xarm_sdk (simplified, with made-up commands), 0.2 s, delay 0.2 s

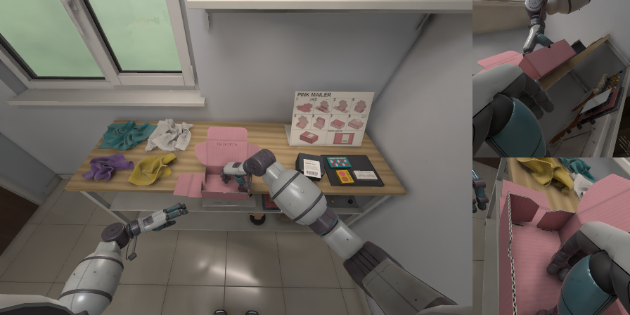R 591 23 783, -1 0 -100, 55 84 0, 57, tips 21 20 153, 30 97 155, 6 96 155. L 464 290 676, 45 -51 -74, -34 67 -66, 79, tips 22 -7 154, 30 -107 154, 6 -107 154. Base. Head 1 50. Camera 139 1 1514, 64 1 -76, 2 -100 0
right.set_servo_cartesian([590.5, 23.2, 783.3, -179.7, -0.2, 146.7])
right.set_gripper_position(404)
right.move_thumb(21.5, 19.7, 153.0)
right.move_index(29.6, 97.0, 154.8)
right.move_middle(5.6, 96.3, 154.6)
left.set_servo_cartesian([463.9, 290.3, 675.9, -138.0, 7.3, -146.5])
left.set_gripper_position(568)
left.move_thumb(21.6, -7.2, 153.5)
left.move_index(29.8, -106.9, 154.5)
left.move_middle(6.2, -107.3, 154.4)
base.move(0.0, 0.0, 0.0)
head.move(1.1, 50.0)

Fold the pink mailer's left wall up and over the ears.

right.set_servo_cartesian([589.3, 21.3, 769.7, -177.4, -0.2, 146.7])
right.set_gripper_position(430)
right.move_thumb(21.4, 19.2, 153.8)
right.move_index(29.5, 103.1, 155.7)
right.move_middle(5.9, 97.1, 155.9)
left.set_servo_cartesian([513.9, 273.4, 701.3, -137.8, 7.3, -146.6])
left.set_gripper_position(346)
left.move_thumb(21.5, -22.5, 153.5)
left.move_index(29.8, -88.7, 154.5)
left.move_middle(6.2, -89.2, 154.5)
